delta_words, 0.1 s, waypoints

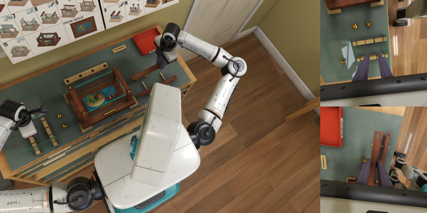R 183 1065 634, 0 100 0, 53 0 -85, 21. L -352 1086 273, 0 100 0, 52 0 -85, 26. Base. Camera 1237, 16 92 35, 99 -17 0

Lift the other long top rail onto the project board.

R right 10 down 21 away 5 tipaway 0 close 21 L down 1 tipaway 0 B500500500
